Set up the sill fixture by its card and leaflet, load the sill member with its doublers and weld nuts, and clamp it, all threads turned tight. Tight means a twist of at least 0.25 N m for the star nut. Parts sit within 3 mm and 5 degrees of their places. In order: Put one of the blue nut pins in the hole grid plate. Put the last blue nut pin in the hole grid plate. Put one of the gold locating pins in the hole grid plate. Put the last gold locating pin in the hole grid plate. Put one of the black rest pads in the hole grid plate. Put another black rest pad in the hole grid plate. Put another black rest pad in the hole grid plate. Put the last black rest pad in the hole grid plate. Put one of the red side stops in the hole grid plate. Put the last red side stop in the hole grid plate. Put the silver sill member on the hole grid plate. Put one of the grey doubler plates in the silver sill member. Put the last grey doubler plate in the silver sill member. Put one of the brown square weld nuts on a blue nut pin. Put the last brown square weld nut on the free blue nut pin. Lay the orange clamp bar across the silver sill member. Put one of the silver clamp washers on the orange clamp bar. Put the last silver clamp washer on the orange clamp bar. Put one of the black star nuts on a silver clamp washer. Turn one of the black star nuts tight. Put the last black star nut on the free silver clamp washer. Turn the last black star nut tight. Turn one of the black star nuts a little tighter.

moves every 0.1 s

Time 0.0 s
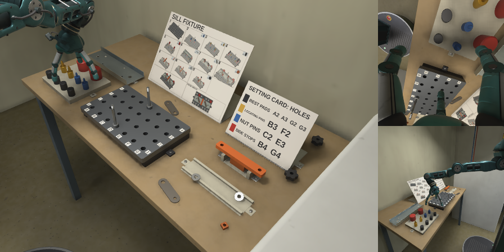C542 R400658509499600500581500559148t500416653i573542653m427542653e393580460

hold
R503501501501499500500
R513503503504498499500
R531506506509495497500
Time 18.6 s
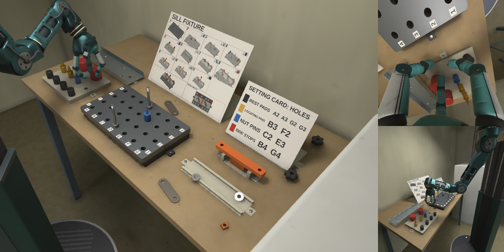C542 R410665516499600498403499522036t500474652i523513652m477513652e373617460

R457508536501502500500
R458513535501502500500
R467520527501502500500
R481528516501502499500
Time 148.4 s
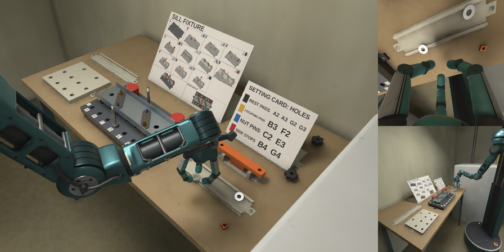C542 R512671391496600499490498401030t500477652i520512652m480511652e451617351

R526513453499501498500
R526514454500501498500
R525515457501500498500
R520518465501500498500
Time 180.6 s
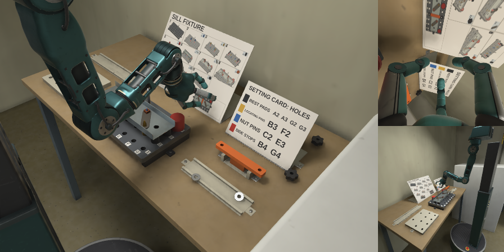C542 R519657467569561538563423510055t500464652i531518652m469518652e447625400

R519505479509532509500
R518504479510532510500
R516505479510532510500
R515505479510532509500
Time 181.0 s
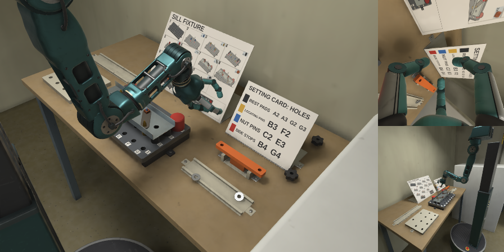C542 R526659458572568513568434468055t500464652i531518652m469518652e450625401

R515505479510532509500
R514505478511531509500
R513505478511532509500
R512505478511532509500
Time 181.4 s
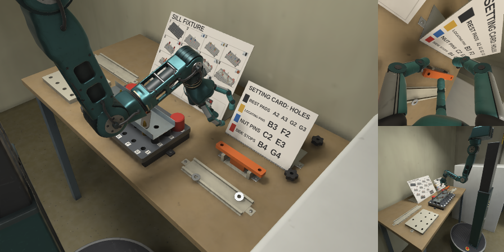C542 R532661448563577492552450431055t500464652i531518652m469518652e454624402

R512505478511531509500
R512505478511531509500
R511506478511532509500
R511506478511532509500
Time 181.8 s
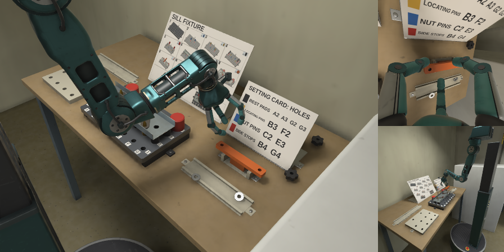C542 R537664438545587480520469407055t500464652i531518652m469518652e458623402

R510507478512531509500
R510507478512531508500
R510509478512531508500
R509510479513530509500
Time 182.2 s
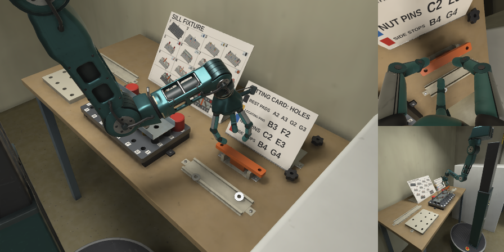C542 R540667429524595480479485403055t500464652i531518652m469518652e462622400

R509511479513530509500
R508512481513530508500
R507513484512528508500
R504513488510524507500
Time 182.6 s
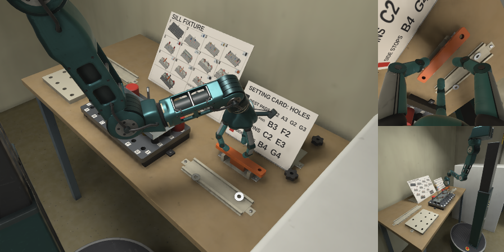C542 R543671422507599491445496417055t500464652i531518652m469518652e466621397

R503511493508517505500
R501506497504509502500
hold
hold
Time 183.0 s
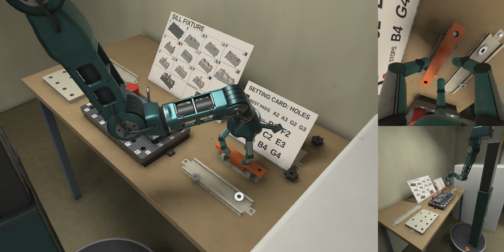C542 R544675420499600500428500430055t500464652i531518652m469518652e467621396

R500505501
R501510502500501500500
R501515501
R501518500
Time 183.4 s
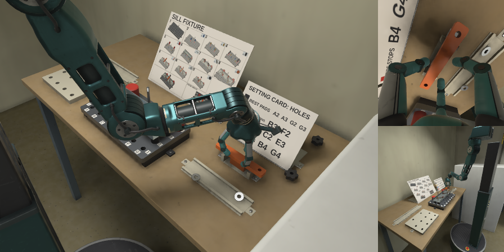C542 R544678420499600500428500431055t500464652i531518652m469518652e467621396

R500517500
R500514500
R500508500
hold
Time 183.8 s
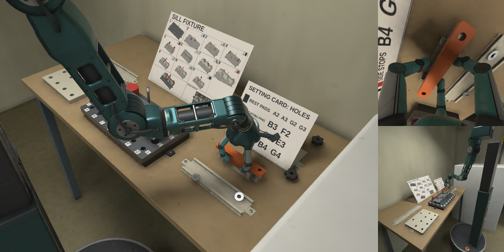C542 R544684420499600500428499431055t500464652i531518652m469518652e467621396

hold
Rt500502500i498499500m502499500
Rt500508500i493496500m507496500
Rt500511500i490494500m510494500
Rt500511500i490494500m510494500
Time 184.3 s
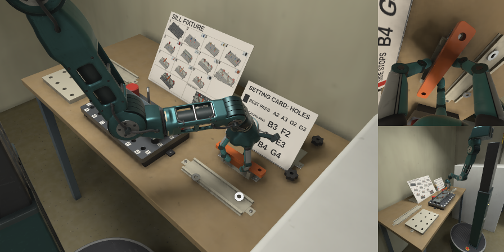C542 R544684420500600500428500431047t500469652i527516653m472516652e467621396

Rt500501499i497498499m502499499
Rt500505497i492496496m508496496
Rt500511494i486492492m514492492
Rt500515494i483490491m517490491
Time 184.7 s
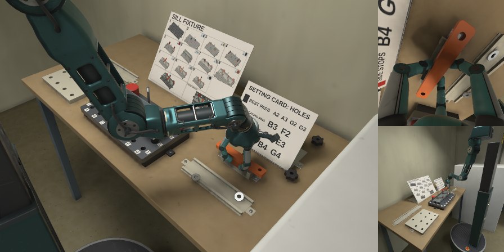C542 R544684420499600500428499431034t500472652i520512651m479512651e467621396

Rt500516494m515492493
Rt500518493i489493495m510494496
Rt500517494i491494496m508495497
Ri492494496m507495497
Ri492493496m507494497
Rt500518493i492493496m507494497
Ri493493496m507493497
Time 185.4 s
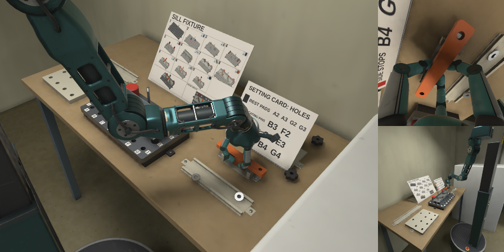C542 R544684420499600500428499431029t500471652i517510650m483510650e467621396

R500495500i493492496m506493496
R500487500i493492496m506493496
R500481500i493491496m506492496
R500479500i494491496m506492496
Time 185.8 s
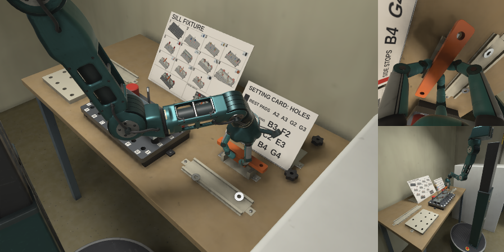C542 R544679420500600500428500431029t500471652i517510650m483510650e467621396

R494478504500497500500i494491496m505491496
R484480510500491500500i494490495m505491496
R473482517500486500500i495490495m505491496
R466483522500483500500i495490495m505491496
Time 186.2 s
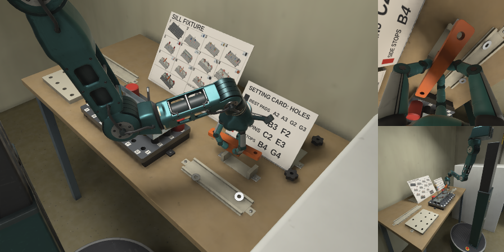C542 R537671425500600500438500421029t500471652i517510650m483510650e463622396

R464482525500481500500i495490496m504491497
R463483525500481501500i496490496m504490496
R463484524500481501500i496489496m504490496
R463484524500481501500i496489496m503490496
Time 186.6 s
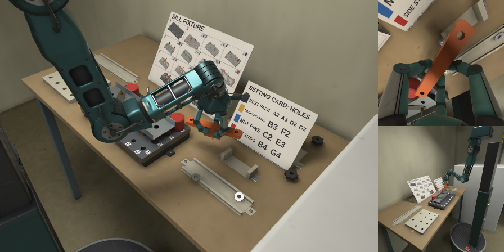C542 R521664436500600499462499407029t500471652i517510650m483510650e456624397

R462484524500481501500t500519492i497489497m503490497
R463484523501481501500i497489497m503490497
R463485523501480501500i497489497m502490497
R463486523501480501500i497489496m502490497
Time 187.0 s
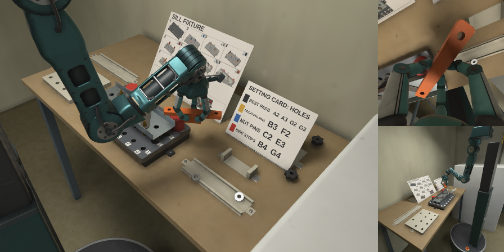C542 R508659444500600499486499401029t500471652i517510650m483510650e451625397

R462488522500481500500i497489496m502490497
R462490520500481500500i497489496m502490497
R461492519500481501500i498489497m502489497
R461494519501481501500i498489497m502489497
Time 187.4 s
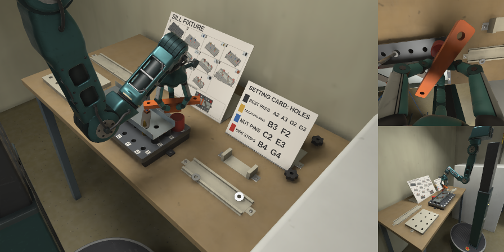C542 R489654454501600499518499402029t500471652i517510650m483510650e448625398

R460494518501481501500i498489497m502489497
R461494517500481501500i498489497m501489497
R461494517500481501500i498489497m501489497
R462495518501481501500i498489497m501489497
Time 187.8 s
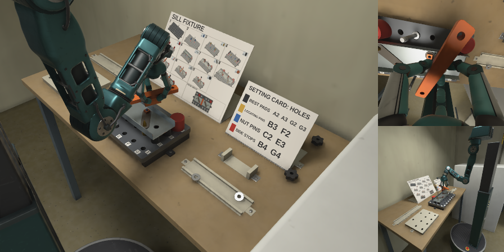C542 R475653460501600499541499409029t500471652i517510650m483510650e446625399

R462496517501481501500i498489497m501489497
R464498516501481501500i498489497m501489498
R470502512500483501500i498489497m501489498
R480505508500486501500i498489497m501489498
